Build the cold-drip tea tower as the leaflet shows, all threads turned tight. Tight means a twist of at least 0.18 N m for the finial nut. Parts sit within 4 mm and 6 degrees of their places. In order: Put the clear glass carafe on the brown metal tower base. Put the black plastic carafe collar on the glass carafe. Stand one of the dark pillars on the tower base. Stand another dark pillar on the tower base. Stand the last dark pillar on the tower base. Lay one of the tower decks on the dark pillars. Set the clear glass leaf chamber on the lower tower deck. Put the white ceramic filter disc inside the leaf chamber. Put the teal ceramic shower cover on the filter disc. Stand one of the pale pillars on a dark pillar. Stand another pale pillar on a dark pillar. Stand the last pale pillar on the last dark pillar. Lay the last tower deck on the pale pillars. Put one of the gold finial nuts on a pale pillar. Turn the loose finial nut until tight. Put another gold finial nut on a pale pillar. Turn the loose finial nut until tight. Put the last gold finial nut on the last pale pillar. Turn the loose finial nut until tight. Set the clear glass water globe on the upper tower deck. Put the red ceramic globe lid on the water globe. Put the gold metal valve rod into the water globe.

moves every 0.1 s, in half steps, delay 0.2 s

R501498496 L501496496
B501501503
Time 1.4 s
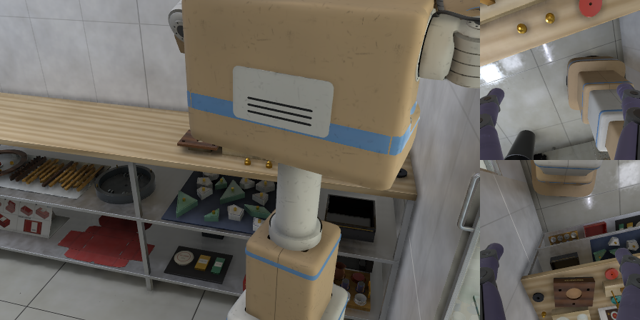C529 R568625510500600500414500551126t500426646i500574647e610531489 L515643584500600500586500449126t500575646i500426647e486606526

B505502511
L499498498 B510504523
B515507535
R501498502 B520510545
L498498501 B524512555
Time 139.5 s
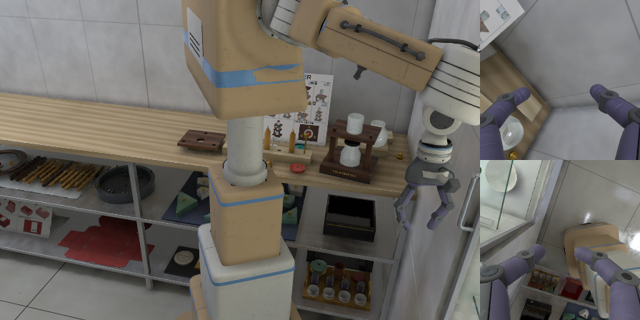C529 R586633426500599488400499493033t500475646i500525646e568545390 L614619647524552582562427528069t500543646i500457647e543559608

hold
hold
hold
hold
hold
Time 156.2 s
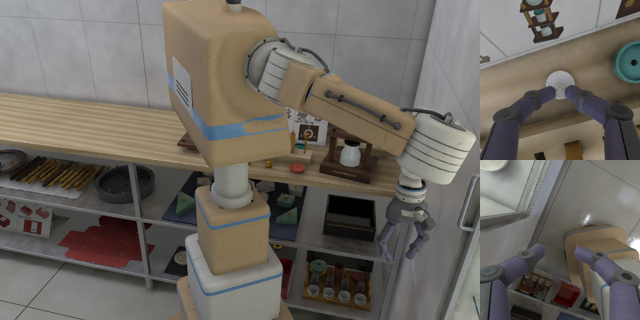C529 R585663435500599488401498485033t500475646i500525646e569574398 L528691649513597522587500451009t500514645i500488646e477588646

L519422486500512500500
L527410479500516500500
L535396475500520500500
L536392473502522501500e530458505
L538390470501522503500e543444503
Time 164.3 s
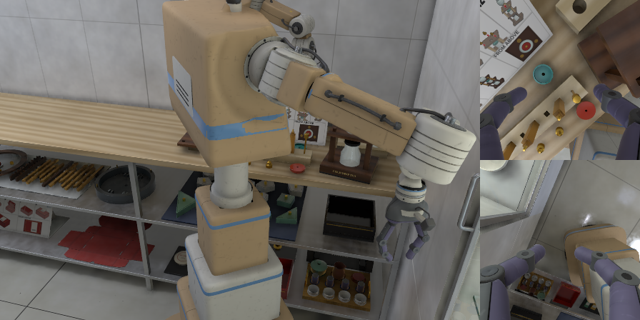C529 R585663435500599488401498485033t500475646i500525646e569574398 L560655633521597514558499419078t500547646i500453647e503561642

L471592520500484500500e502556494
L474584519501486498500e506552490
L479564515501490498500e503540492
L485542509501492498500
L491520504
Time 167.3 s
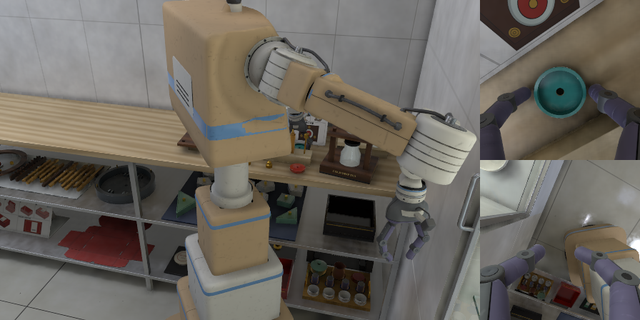C529 R585663435500599488401498485033t500475646i500525646e569574398 L556702643518597518571500430063t500540646i500460647e508590632

Lt500495500i500505500
Lt500499500i500501500
Lt500495499i500509499
Lt500490498i500517497
Lt500486497i500522495
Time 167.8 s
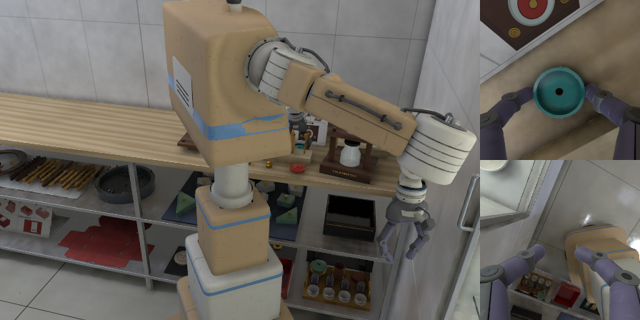C529 R585663435500599488401498485033t500475646i500525646e569574398 L556702643518597518571500430057t500536646i500463647e508590632

L498494499i500520495
L498472499t500485497i500521495
L499448497
L504434493500504500500
L509426489500508500500
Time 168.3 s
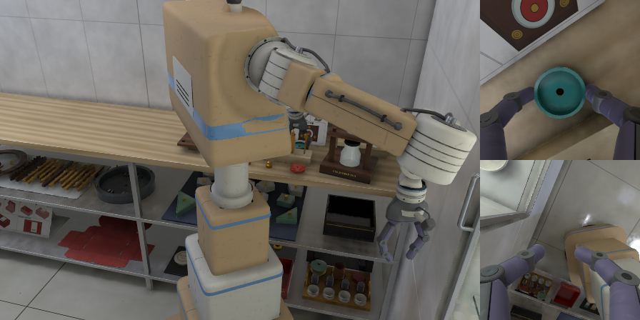C529 R585663435500599488401498485033t500475646i500525646e569574398 L556697642518597518571500430054t500535646i500465646e508586634

L514414485499512502500
L517402480499514502500
L521392478500516500500
L521392478500516500500
L521392478499516502500
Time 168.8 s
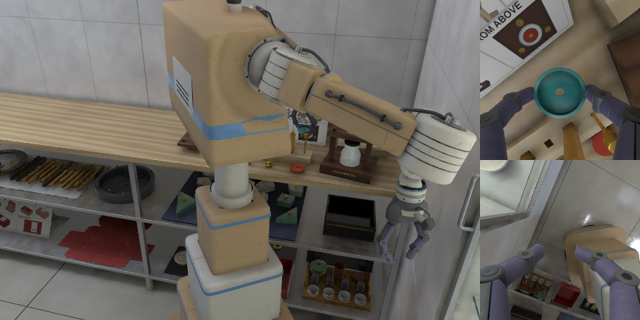C529 R585663435500599488401498485033t500475646i500525646e569574398 L561674638520597516563500422054t500535646i500465646e506571640

L522394476499516502500
L528398470499518502500
L537400464500518500500
L549416453500518500500e543450466
L560434443500518500500
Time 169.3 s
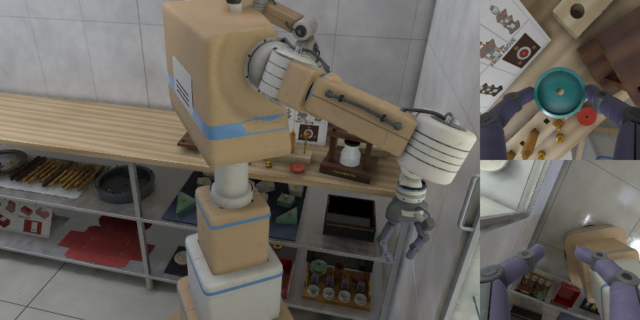C529 R585663435500599488401498485033t500475646i500525646e569574398 L568647631523597513550500413054t500535646i500465646e507556639

L569454432500520500500
L572474427500518500500
L576486425500518500500
L574496428500516500500
L564504436500514500500
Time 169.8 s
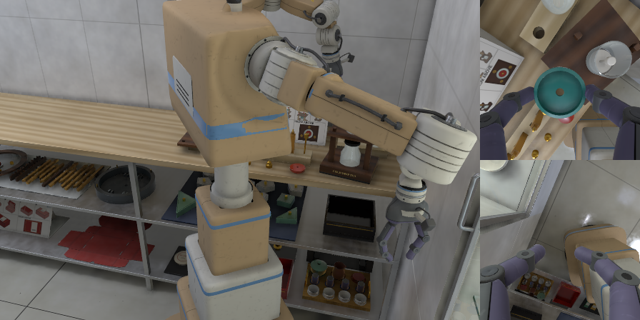C529 R585663435500599488401498485033t500475646i500525646e569574398 L587637614524597509535500406053t500535646i500465646e522550625

L551514449500512500500
L529524469
L513528487499502497500
L501520498
hold
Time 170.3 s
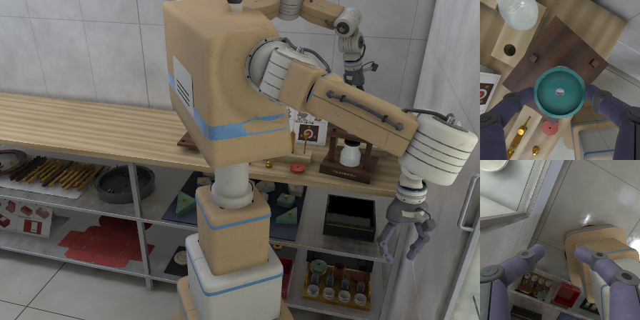C529 R585663435500599488401498485033t500475646i500525646e569574398 L599642602524597507527500404053t500535646i500465646e532555611

L494498501
hold
hold
L494502501
L493506503501500498500
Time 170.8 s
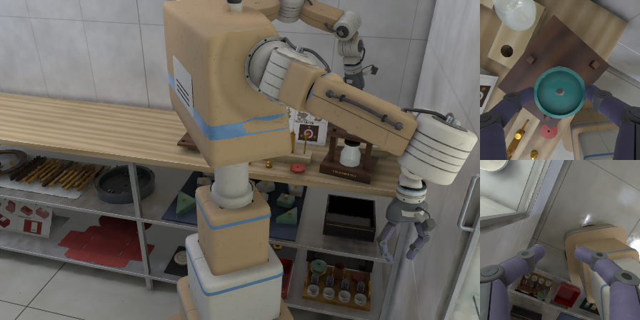C529 R585663435500599488401498485033t500475646i500525646e569574398 L599643602524597507527500404053t500535646i500465646e532556611

L493508503
L493510503
L494510501
L497508501
L497508501
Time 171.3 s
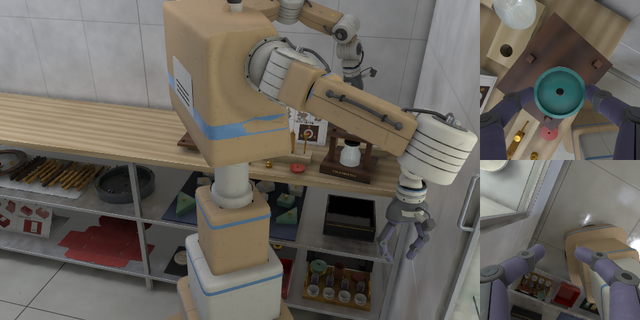C529 R585663435500599488401498485033t500475646i500525646e569574398 L598646602525597507527500404053t500535646i500465646e532557612

L496508502
L494506501
L494504501
L496496502
hold
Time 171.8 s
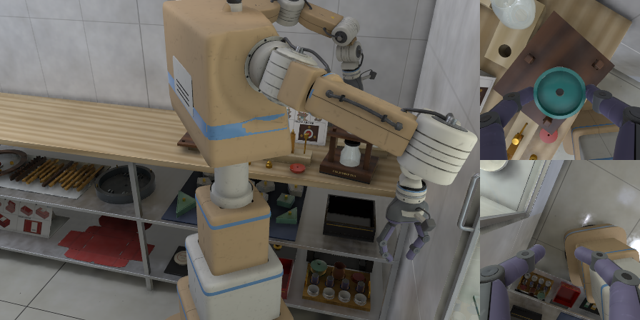C529 R585663435500599488401498485033t500475646i500525646e569574398 L599647602525596507527500404053t500535646i500465646e532558611

hold
L496498500
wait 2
L494498501t500491499i500512498
Lt500498500i500502500
Lt500502500i500498500
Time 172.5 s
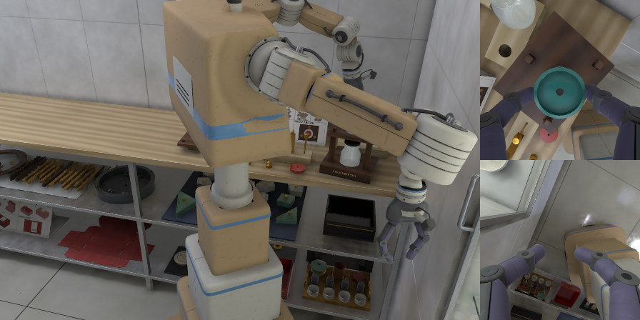C529 R585663435500599488401498485033t500475646i500525646e569574398 L599647602525597507527500404054t500535646i500465646e532558611

Lt500504500i500496500
Lt500508500i500493500
Lt500509500i500492500
Lt500506500i500494500
Li500497500
hold
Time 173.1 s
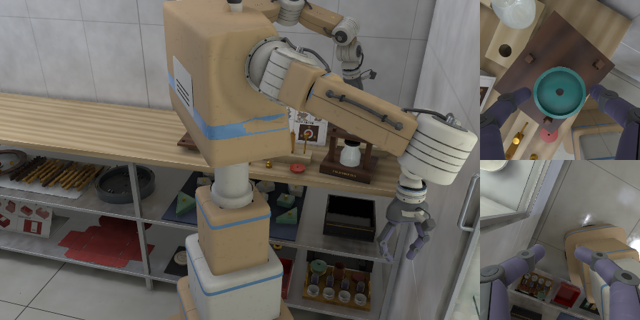C529 R585663435500599488401498485033t500475646i500525646e569574398 L599647602525597507527500404072t500545646i500456647e532558611

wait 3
L494488501
L489470498
L483450497
L478438498
L469442500
L454462506498500503500
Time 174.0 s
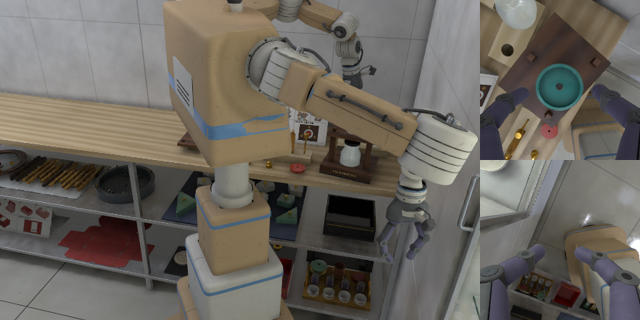C529 R585663435500599488401498485033t500475646i500525646e569574398 L597641602525596507527500404073t500545646i500456647e530552614

L435484513497500505500
L416502520498500506500
L401510525497500508500
L399512526497500508500
L397514525497500508500
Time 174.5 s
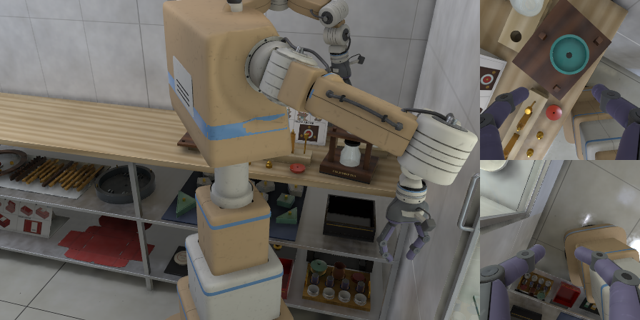C529 R585663435500599488401498485033t500475646i500525646e569574398 L581635605523597506527500404073t500545646i500456647e520548627

L396514526497500508500
L397514525497500508500
L399514526497500508500
L401514525499500509500
L408514522497500508500
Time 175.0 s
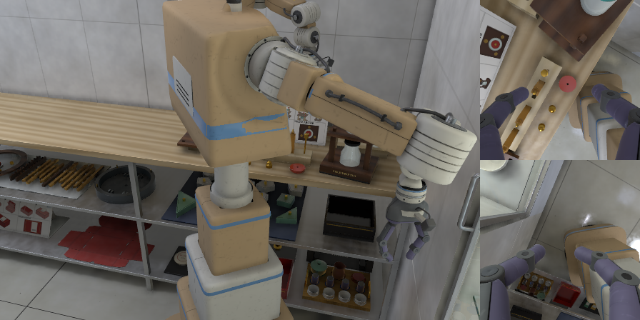C529 R585663435500599488401498485033t500475646i500525646e569574398 L555639611517598504527500404073t500545646i500456647e503550641

L417512519497500508500e447504523
L437508514498500506500
L461504509500500504500
L481500504
hold
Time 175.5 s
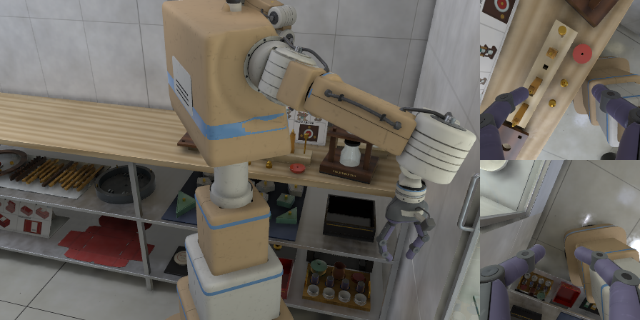C529 R585663435500599488401498485033t500475646i500525646e569574398 L535642616512599503527500404073t500545646i500456647e490552647

hold
L498498499
B499501503
B495505514
B488510530
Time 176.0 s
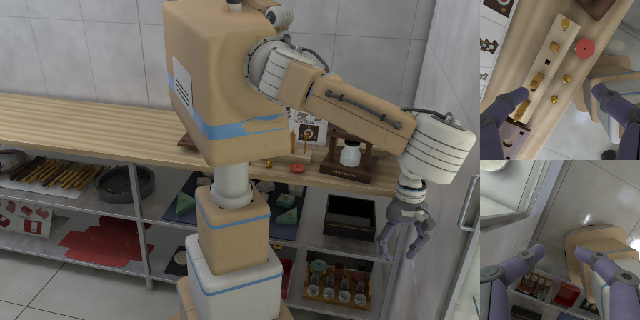C529 R585663435500599488401498485033t500475646i500525646e569574398 L534642616511599503527500404073t500545646i500456647e489552647

B480515546
B475519559
B472521566
B472521568
B474519562
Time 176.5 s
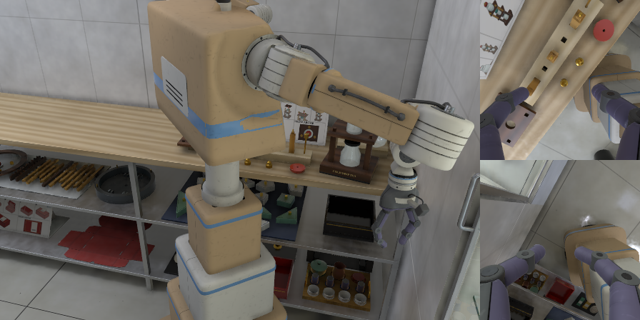C529 R584663453502599488404499471033t500475646i500525646e575574417 L507642625511599505541500409073t500545646i500456647e453552649

B479516551
B486512536
B493506518
B498506512
B499512521
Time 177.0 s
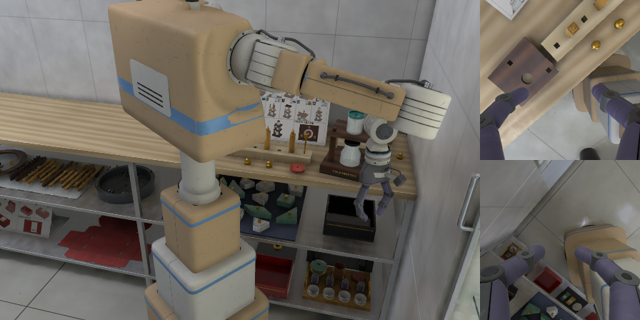C529 R579662476504599489411499454033t500475646i500525646e577574436 L472642631510599506557500418073t500545646i500456647e421552645

B498521538
B497529553
B496535564
B496537567
B496536566
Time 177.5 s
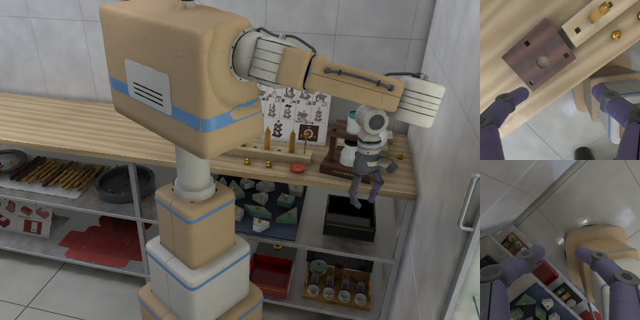C529 R577663497505599490418498443033t500475646i500525646e579574462 L451642637509599508567500426073t500545646i500456647e392552645

B496532558
B497526548
B498517531
B499507513
hold
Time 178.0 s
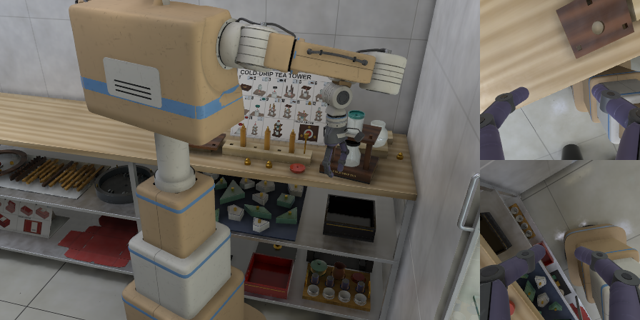C529 R565662533508599490432498427033t500475646i500525646e576574495 L412643643507599509581499441073t500545646i500456647e358552640

hold
hold
hold
hold
hold
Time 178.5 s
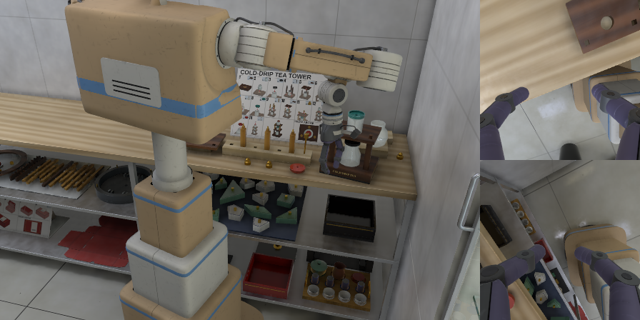C529 R565663534508599491432498426033t500475646i500525646e576574495 L411642643507599509582500442073t500545646i500456647e357552639

hold
R498498501500498500500t500499500i500501500
R492500520502484493500e501500529
R484504541504468488500e502496554
R474506561506454481500t500499500e500492580
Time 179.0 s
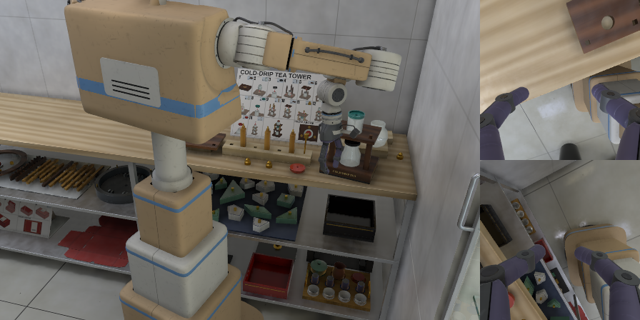C529 R564663534508599491433499425034t500474646i500525646e576574497 L411642643507599509582500442073t500545646i500456647e357552639

R471506571507446478500e492488596
R471506575507440477500e486488602
R471508575507438477500e477484605
R472508573509440476500e474490591
R474508574509440476500e469504576
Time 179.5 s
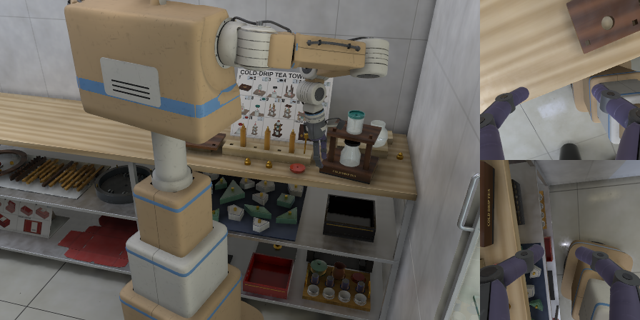C529 R559665552527596504475511404035t500473646i500526646e573571521 L411643643507599509582500442073t500545646i500456647e357552639

R474508572509440476500e471516558
R473508575509438476500e476526540
R474508574509440476500e482528523
R474510574507440478500e489518512
R474510574507438478500
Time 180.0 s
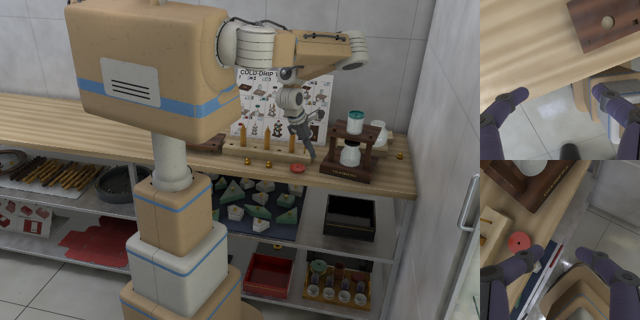C529 R552668573538588529531517407035t500473646i500526646e566575536 L411642643507599509582500442073t500545646i500456647e357552639

R474508572509440478500e499506498
R474508574509440478500e503510490
R476508573509438478500e503510490
R481506570510442480500e499508498
R481504568508446480500e494508506
